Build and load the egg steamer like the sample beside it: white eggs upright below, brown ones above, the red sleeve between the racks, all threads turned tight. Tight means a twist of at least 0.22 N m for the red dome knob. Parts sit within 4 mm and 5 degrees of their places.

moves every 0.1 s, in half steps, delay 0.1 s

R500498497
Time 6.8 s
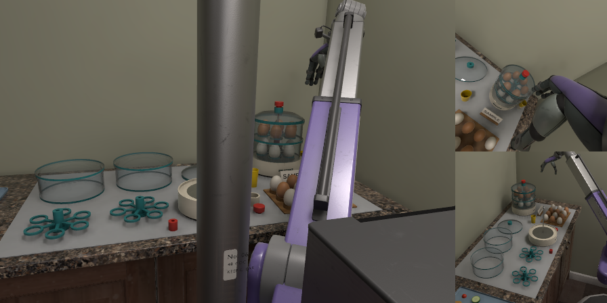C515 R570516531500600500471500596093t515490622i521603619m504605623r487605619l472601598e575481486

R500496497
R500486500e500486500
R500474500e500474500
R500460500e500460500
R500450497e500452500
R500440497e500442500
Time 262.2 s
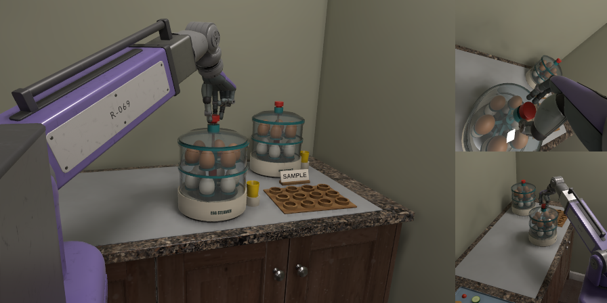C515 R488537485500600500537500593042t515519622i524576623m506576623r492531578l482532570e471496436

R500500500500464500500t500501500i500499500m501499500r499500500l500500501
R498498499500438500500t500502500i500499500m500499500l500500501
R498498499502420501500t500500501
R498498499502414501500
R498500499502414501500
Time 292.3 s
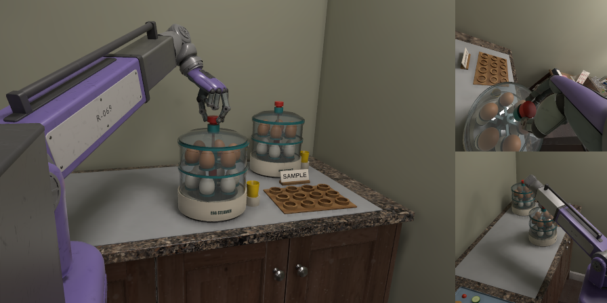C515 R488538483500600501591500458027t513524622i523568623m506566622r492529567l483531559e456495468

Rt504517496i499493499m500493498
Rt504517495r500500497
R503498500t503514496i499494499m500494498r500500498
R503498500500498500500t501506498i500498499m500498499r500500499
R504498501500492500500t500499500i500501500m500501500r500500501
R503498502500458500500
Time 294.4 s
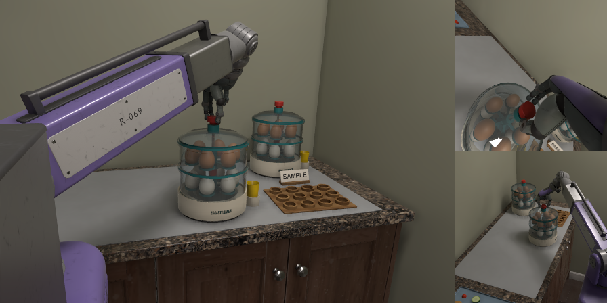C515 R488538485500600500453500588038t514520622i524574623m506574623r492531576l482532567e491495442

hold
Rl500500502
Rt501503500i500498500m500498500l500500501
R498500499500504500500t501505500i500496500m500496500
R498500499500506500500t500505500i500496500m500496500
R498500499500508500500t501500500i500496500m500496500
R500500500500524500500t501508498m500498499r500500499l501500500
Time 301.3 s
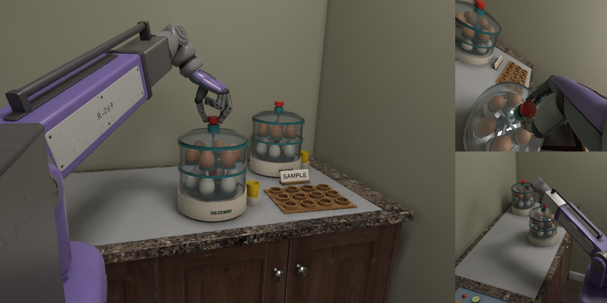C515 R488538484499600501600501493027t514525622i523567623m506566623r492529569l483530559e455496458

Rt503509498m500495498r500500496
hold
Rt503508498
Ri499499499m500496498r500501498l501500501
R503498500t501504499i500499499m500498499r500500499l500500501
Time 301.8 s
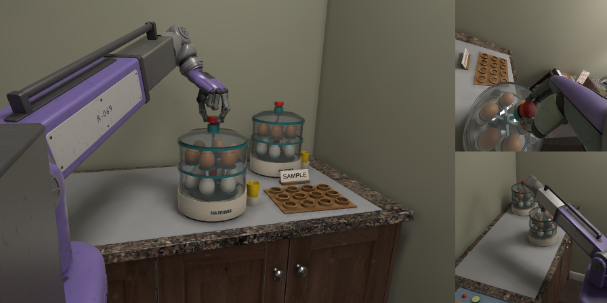C515 R488538483500600501591500458028t514524622i524567623m506566623r492528565l483531557e456495468

R503498500497496500500t500501500i501500500m500500501r500500501l499500500
R504498501497470500500t500499500i500500501m500501500l499500500
R504498501499428502500i500501501l501500500
R502498501500394500500t501500500i500502500m500501500l501500500
R500498500501378498500t500500499i500502500m500502500r500500499
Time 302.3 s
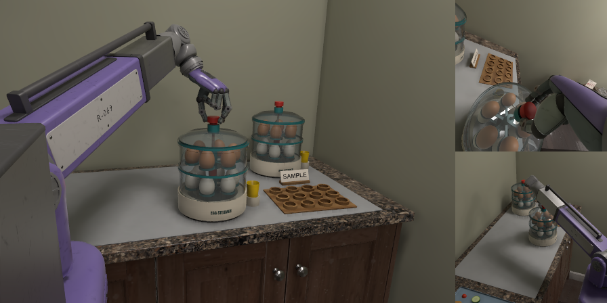C515 R489538484500600499597500477031t514521622i524568623m506567623r492528566l483531557e455495464

R500498500503376500500t499497500i500505500m500504500
R500498500502374501500i500504500
R498498499502374501500t499497500
R498500499503374500500t500500499m500503500r500500503l500500502
R498498499504376501500t501502500r500500505l500500508
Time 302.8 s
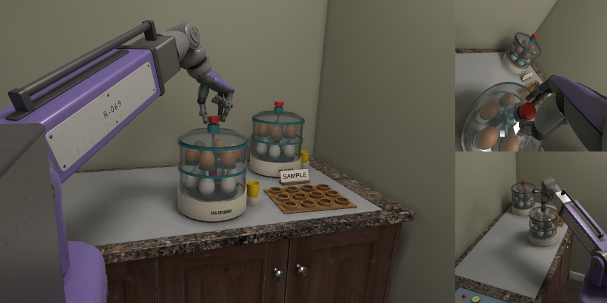C515 R489538484500600498571501571039t514518622i524573623m506571623r492528566l483531557e463496441

R498498499503374502500i500501500r499502508l499500506
R497498500502376501500t501502500r499502506l499501509
R497498500502374501500r499501503
R498498499502398501500r500501503l500501506
R500498500502442504500r500501503
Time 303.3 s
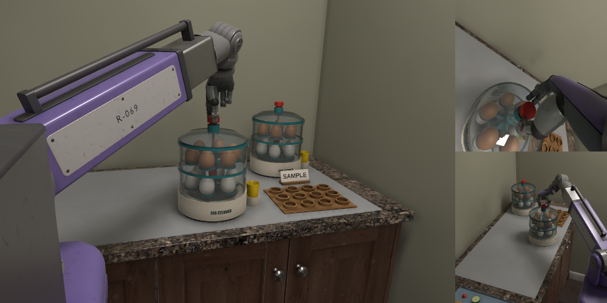C515 R488538485501600499477501597038t515521622i524574623m506574623r491530575l482531566e485496439

R498498499500480503500
Rl500501502
hold
Rt500501500i500498500m500498500
R500500500500502500500t500505500i500494500m500495500
R498500499499506502500
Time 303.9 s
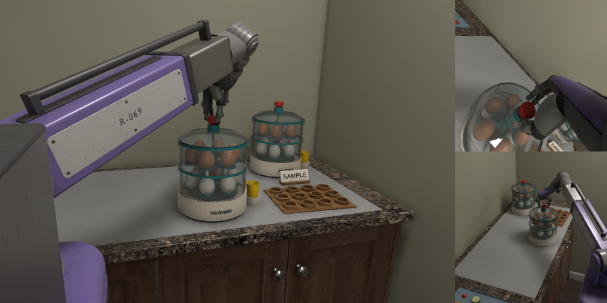C515 R488538485500600500453500588038t515521622i524574623m506573623r491531578l482532570e491496442

R498500499499508502500t500501500i500499500m500500499
R498500499500514500500t501509498i499497499m500497499r500500498l501500499
R500500500500550500500t502520494i499492498m500492497r500499496l501499496
R500500500500590500500t504530489i498486497m499487496r500499496l502499496
R500498500500616500500t505530488i498487497m499489496r500499496l502499496
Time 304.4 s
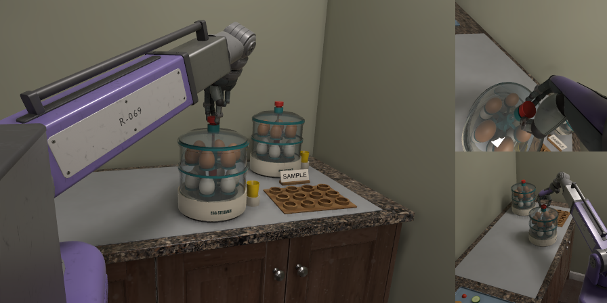C515 R488538484500600500466500594028t514524621i523567622m506567622r491531577l482532569e488496440

R500498500501624498500t505530488i498486496m499488496r500499496l502500496
R500498500501624498500t505528490i499487497m500490497r500499496l501499496
R502498501501624498500t505524491i499488497m500491497r500499496l501499496
R502498501501626498500t505521493i499491498m500493497r500499496l500499496
R502498501500626497500t505517495i499493498m500495498r500499496
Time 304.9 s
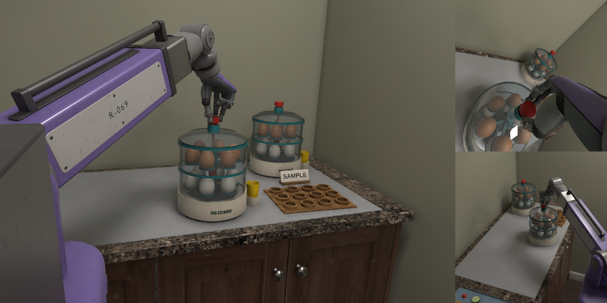C515 R489538484499600500567501574026t513526621i524566622m506566622r492529571l484530561e463497441

R502498501500624497500t505514496i499495499m501497499r500499496l500500498
R503498500500624497500t505512497i499495499m501498499r500500496l501501498
R503498500498624499500t505512497i499496499r500500496
R503498500498618499500t505513496i499495499m500497499l500501499
R503498500498580499500t504515496i499494499m499496499r500500497
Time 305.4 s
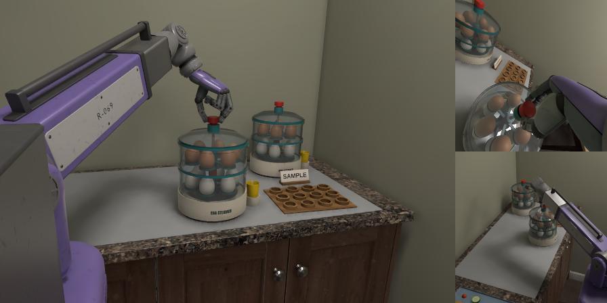C515 R488538483499600501600501492027t514525622i524567622m506567622r492529566l484531557e455496458

R503498500498536499500t505518495i499493499m499495499
Rt505519494i499492498m500494498
hold
Rt505517495m500495498
R501498498
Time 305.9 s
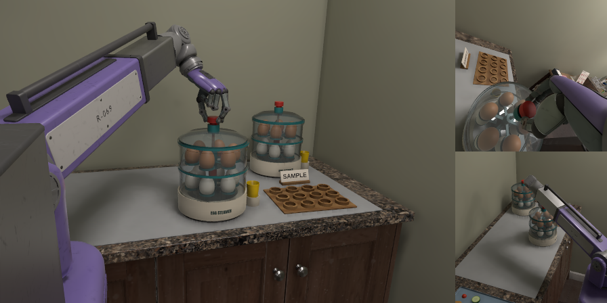C515 R488538483500600500591500458026t513525622i523567622m506566622r492528564l483531556e456495468

Ri499493499
Rt505517495
hold
R501500498
hold
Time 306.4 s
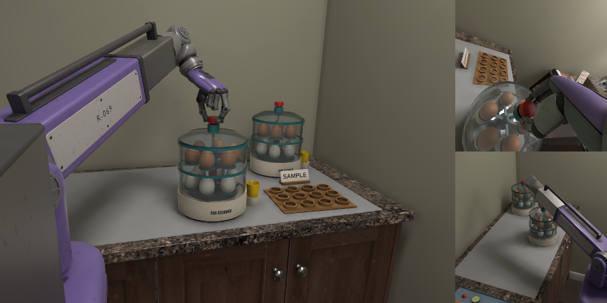C515 R488538483500600500591500458027t514525622i523567623m506566622r492528564l483531556e456495468

hold
hold
R503498500500498500500t503512497i499494499m500497499
R504498501500488500500t501503500i500498500m500499500r500500499
R506498502500450500500t500499500i500501500m500501500r500500501
R505498504500410500500r499500500
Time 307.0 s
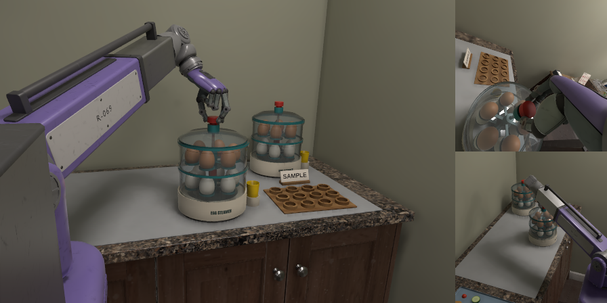C515 R489538484500600500595500469029t515523622i523568623m506566622r492528565l483531556e455495465

R502500501500382500500i500501500m500501500r500500499
R500500500500376500500t499500500i500502500m500501500r500500499
R500498500503374500500t499498499i500504500m500503500
R500498500503374500500m500503500
R498498499503374500500t499498499
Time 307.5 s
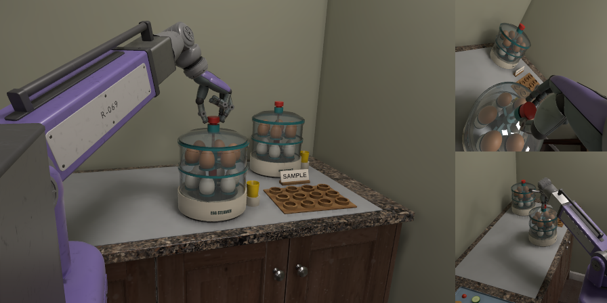C515 R489538484500600499584501555034t515521622i523571623m506569622r492528565l483531556e459496446

R498498499502374501500t500499500i500501500m500501500r500500501
R500498500502374501500t500501500i500502500m500502500r500500504l500500502
R499498502503374502500t500501501m500503501r499502509l499500507
R497498500503374502500l499500510
R498498499503382502500r499502508l500501507
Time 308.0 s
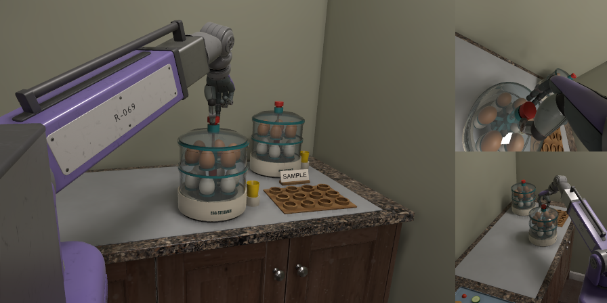C515 R488538485500600499496501600038t515520622i524574623m506573622r492529571l482531561e478496437

R498498499502420501500l500501506
R500498500500464503500l500501502
R498498499l500501504
Rl500501502
R498498499500500500500l500500502
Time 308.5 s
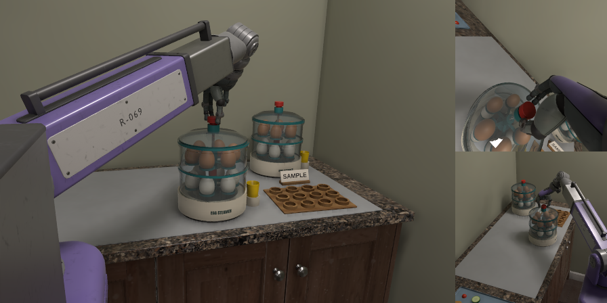C515 R488538485500600500453500588038t515520622i524574623m506573623r491531578l482532569e491496442

Rt500504500i500497500m500497500l500500502
R498500499500504500500t500506500i500496500m500495500
R498500499500506500500t500501500i500496500
R498500499500508500500t500502499i501500500m501500500
R500498500500530500500t501510498i500497500m500497499r500500498l501500499
R500500500500572500500t502521494i499492498m500492497r501499496l501499497
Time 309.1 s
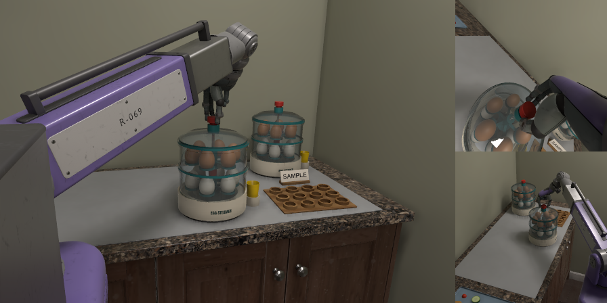C515 R488538484500600500456500590033t514522622i524570623m506569623r491531578l482532570e490496441

R500498500500606500500t504530489i498486497m499487495l502499496
R498498499501622498500t505527490i499490497m500491496r500499496l502499496
R499498502501622498500t505521493i499493499m500494498r500499496l502500496
R499498502501624498500i499493498r500499496l501499496
R502496501501624498500t505519494r500499496l501499496
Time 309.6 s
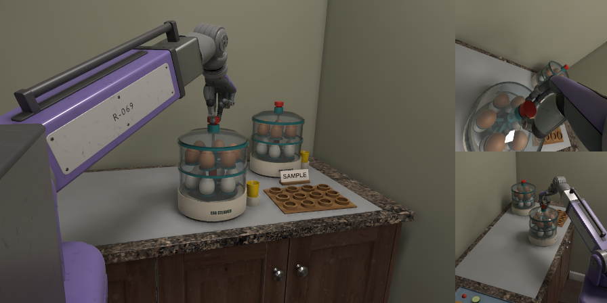C515 R488539484499600500541501591026t513526621i524568623m506566622r492530573l484531564e468497437

R502498501500626497500t505517495i499494499m500494498r500499496l500499496
R502498501500624497500t505516495m500495498r500499496
R502496501500624497500r500499496
R503496500498626499500i499495499r500499496l500501499
R503498500498626499500t505515496m500496499r500500496
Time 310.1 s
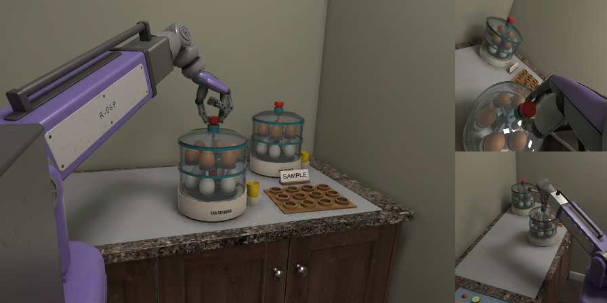C515 R488538484499600501597501523026t513526621i524568623m506566622r492528568l484530559e456496451

R503496500498602499500t505514496l500501499
R503496500498556499500
R503496500498520499500r500501497
hold
hold
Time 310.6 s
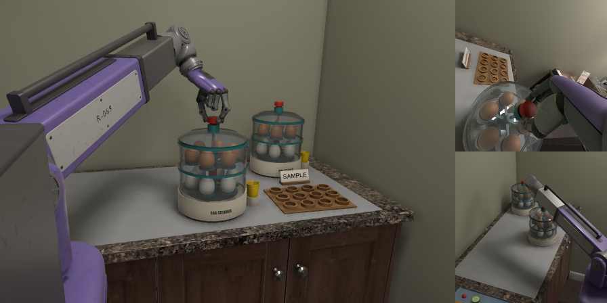C515 R488538483500600500591500458027t513525622i524568623m506567622r492528565l483531557e456496468

R501498498
hold
hold
hold
R501498498
hold
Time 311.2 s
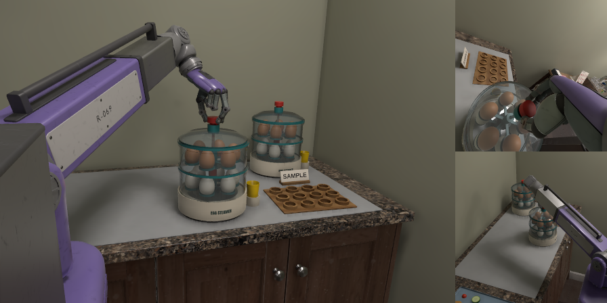C515 R488539483500600500591500458027t514526621i524568623m506567622r492529564l483531557e455496468

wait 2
Rt504513496
R503498500500498500500t502506498i499498499m500498499r500500499
R506498499500488500500t499500500i500501500m500501500r500499500
R506498502502450501500t500499500r499500500
R506498502502408501500m500501500r500500499
